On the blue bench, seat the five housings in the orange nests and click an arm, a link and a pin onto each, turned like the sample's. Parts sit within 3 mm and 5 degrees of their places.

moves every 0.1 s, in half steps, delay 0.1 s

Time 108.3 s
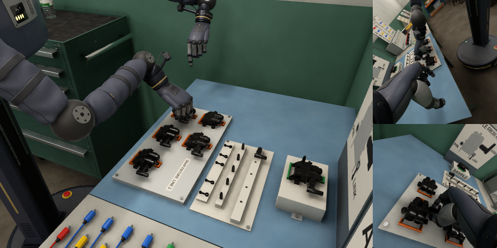C536 R501631445511599510588495452009t516530624i516563626m507545563r490543556l478542551e441588378 L512607510500600500533500594045t515494624i515412626m506456574r490460566l478461560e449540542

Rt500498500i500503500m500499507r500498506l500499503
Ri500502500m500500505r500499505l501497504
Rm500500503r500499503l501499505
R500496500t499499500m500498504r500500502
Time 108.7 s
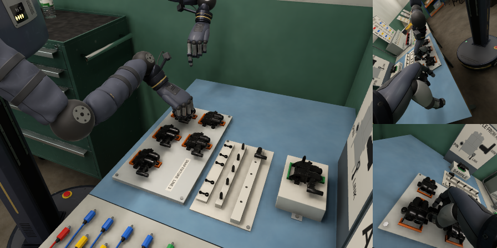C536 R501631445511599510588495452011t516529624i516565626m507544568r490541562l479539557e441588378 L512607510500600500533500594045t515494624i515412626m506456574r490460566l478461560e449540542

R500488500m500498504r500500502l500501503
R496480502m500499504r500500502l500500502
R493476507r500500502
R487482515r500500502
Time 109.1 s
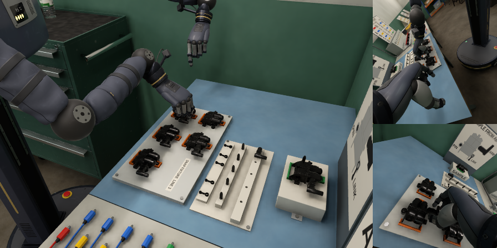C536 R501628445511599510588495452010t515528624i516565626m507542573r490541564l478539559e441587378 L512607510500600500533500594045t515494624i515412626m506456574r490460566l478461560e449540542

R483490522m499501501
R483498522r500499501
Rm500501501r500499501
hold
